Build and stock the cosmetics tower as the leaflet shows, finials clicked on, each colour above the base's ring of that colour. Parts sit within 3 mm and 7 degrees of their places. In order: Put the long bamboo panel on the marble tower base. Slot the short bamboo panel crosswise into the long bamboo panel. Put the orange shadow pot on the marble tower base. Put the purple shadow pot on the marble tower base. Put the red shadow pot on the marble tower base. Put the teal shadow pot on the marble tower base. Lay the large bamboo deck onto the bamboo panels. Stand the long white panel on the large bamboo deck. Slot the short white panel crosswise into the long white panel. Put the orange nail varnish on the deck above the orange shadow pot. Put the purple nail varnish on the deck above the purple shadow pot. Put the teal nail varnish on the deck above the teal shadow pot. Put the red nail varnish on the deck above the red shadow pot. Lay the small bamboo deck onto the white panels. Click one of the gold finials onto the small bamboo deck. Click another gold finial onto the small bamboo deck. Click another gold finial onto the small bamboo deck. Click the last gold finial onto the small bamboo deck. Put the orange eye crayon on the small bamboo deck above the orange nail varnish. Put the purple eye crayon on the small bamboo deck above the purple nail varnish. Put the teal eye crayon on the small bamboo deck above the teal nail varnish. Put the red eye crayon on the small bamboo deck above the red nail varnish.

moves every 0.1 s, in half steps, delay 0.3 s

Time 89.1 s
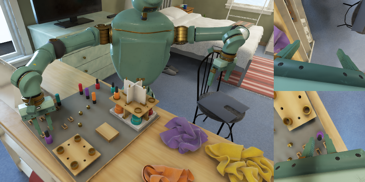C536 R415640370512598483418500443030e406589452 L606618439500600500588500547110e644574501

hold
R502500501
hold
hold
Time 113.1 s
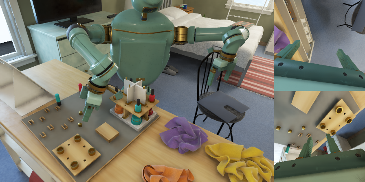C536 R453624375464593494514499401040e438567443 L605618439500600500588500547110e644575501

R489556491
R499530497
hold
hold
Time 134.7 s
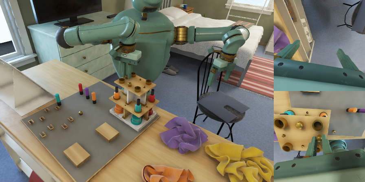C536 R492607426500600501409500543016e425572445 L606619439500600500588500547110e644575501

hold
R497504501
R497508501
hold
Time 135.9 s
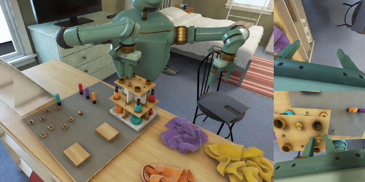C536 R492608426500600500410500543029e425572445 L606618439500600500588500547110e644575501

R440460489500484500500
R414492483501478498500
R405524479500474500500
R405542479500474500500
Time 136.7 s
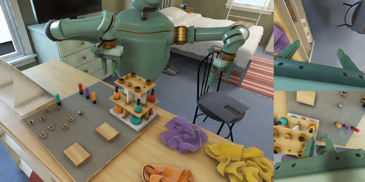C536 R471603421500600500403500523029e409568454 L605619439500600500588500547110e644575501

R424572485499480502500
R434580488500482500500
R442588489500486500500
R454594490500488500500
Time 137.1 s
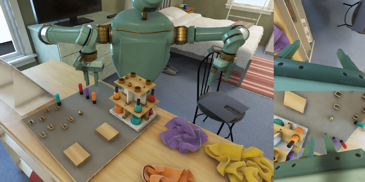C536 R452617417500600500400500505029e397576462 L605618439500600500588500547110e644575501

R468594494499492502500
R482580497497496501500
R494558500498498499500
R497530501
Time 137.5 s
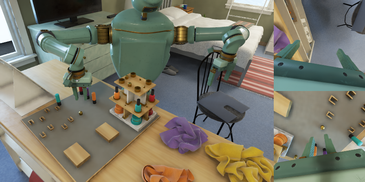C536 R439636414500600500400500494029e390585468 L605618439500600500588500547110e644575501

hold
hold
hold
R500512500
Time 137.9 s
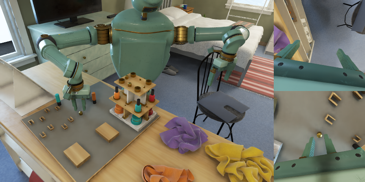C536 R436649414500600500400500491029e389590469 L605618439500600500588500547110e644575501

R500526500500500500495
R499526502
R499520502500500500492
R501512503
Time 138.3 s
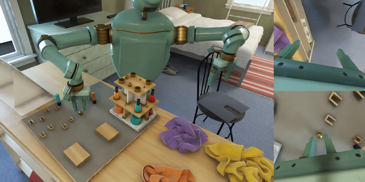C536 R436651414500600500400500492029e389590469 L606618439500600500588500547110e644574501

R500508500500500500483
R500504500
R500506500
hold
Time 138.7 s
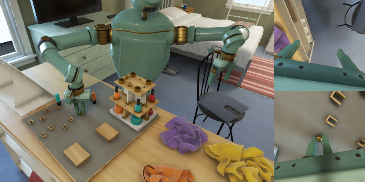C536 R436655414500600500400500492016e389592469 L605618439500600500588500547110e644575501

hold
R499484502
R501456503
R506422502
R510400502
R520392504
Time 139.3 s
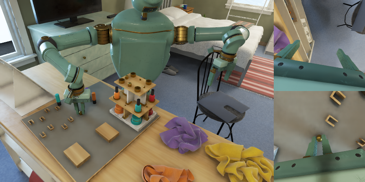C536 R436654414500600500400500492015e389592469 L605619439500600500588500547110e644575501

R532392506
R548396509
R561404509
R575416511
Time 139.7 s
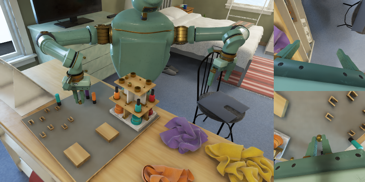C536 R439634414501600499400500492015e390585468 L605618439500600500588500547110e644575501

R585428513
R594440514
R599448516
R603456518
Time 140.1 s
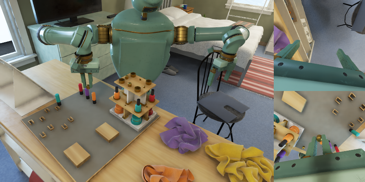C536 R452614416500600500400500492015e397575462 L605618439500600500588500547110e644574501

R607462517
R607468517
R607474517
R609486518
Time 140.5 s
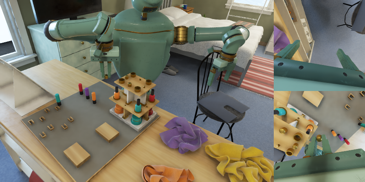C536 R473602420500600500400500491015e412567453 L605618439500600500588500547110e644574501

R604500516
R575522511
R543538506
R516530504
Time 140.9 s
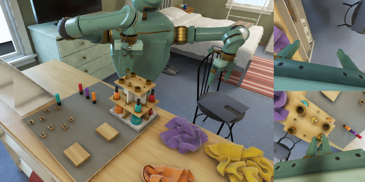C536 R496597423500600500400500491015e431562446 L605618439500600500588500547110e644574501

hold
hold
hold
R500510500
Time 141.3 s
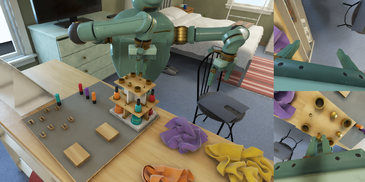C536 R508603425500600501400500491015e440566443 L605619439500600500588500547110e644575501

R500520500
R500520500
R499514502
R499516502
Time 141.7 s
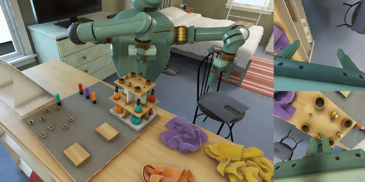C536 R508603425501600500400501491015e440566443 L606618439500600500588500547110e644575501

R499520502
R499516502
R498512499
R498504499
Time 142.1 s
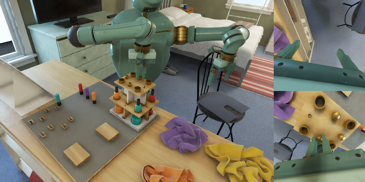C536 R508607425501600500400501491015e439569442 L606618439500600500588500547110e644575501

R498494499
R498494499
hold
R499496502
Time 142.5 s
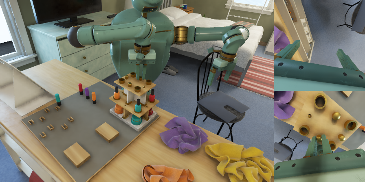C536 R508608425501600500400501491015e439569442 L606619439500600500588500547110e644575501

hold
hold
R499502502
R501508503
R501504503
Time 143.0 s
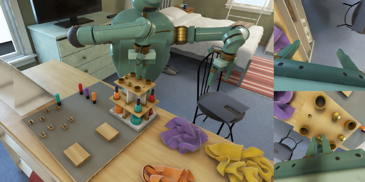C536 R508607424501600501400501491015e439569442 L606618439500600500588500547110e644575501

R499502502500500500514
R500500500
hold
hold
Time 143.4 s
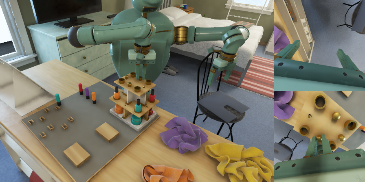C536 R508608425501600500400501491015e439569442 L605618439500600500588500547110e644574501

R499496502
R499478502
R499458502500498500500
R493452508498486499500
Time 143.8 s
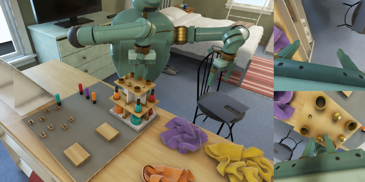C536 R508608424501600500400501491029e439569442 L606618439500600500588500547110e644575501

R485458516497474497500
R478474521497466497500
R477490521497464497500
R478500523498464495500
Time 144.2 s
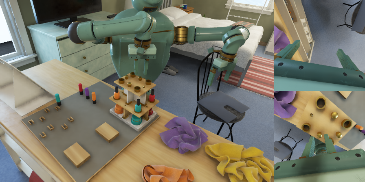C536 R507601425501600500401501487029e439564443 L606618439500600500588500547110e644574501

R478504523498464495500
R478506523497462497500
R478508523495462496500
R480508522495464496500
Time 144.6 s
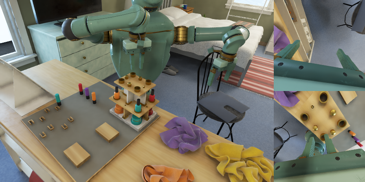C536 R503597429504600498406503465029e432563445 L606618439500600500588500547110e644575501

R480506524497464497500
R478506523498464495500
R478508523498464495500
R478508523497464497500
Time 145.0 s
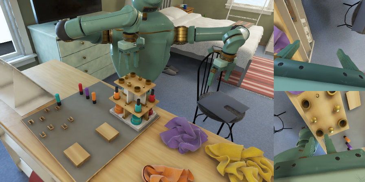C536 R498599434508600496422504438029e425565447 L606618439500600500588500547110e644575501

R480506522497462497500
R480506522497462497500
R478508523497464497500
R478508523498464495500
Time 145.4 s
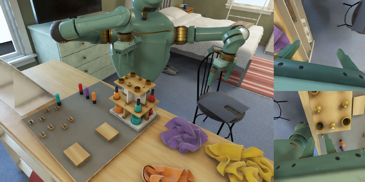C536 R493601439512599496442504419029e418567450 L605618439500600500588500547110e644575501

R479510526498464495500
R479522526497464497500
R478538523497464497500
R478564521497466497500
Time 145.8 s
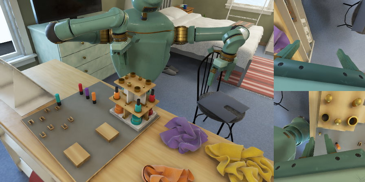C536 R489603444516599498467503406029e411570453 L606618439500600500588500547110e644575501

R481588520497470497500
R487600516499476497500
R491604511499484497500
R493604508499490497500
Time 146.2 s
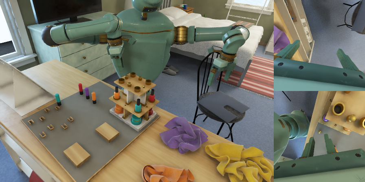C536 R484612448519598500493501400029e404576456 L606618439500600500588500547110e644575501

R496602505498494499500
R497584503
R499560502500498500500
R499532502
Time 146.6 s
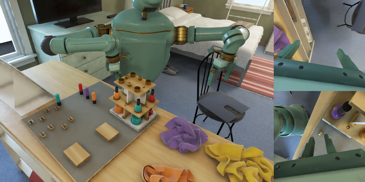C536 R482635451521598501507500400029e399589458 L606618439500600500588500547110e644575501

hold
hold
hold
R500512500
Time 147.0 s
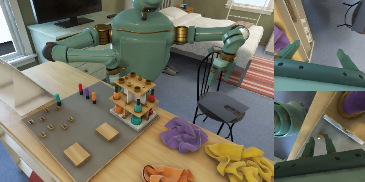C536 R482649451521598502509500400029e398596459 L605618439500600500588500547110e644575501

R500526500498500499495
R500528500
R499520502500500500492
R499512502
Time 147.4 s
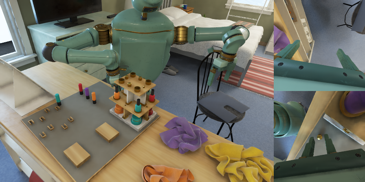C536 R482651451521598501509499400029e398596459 L606618439500600500588500547110e644575501

R500508500500500500483
R500504500
R500506500
hold
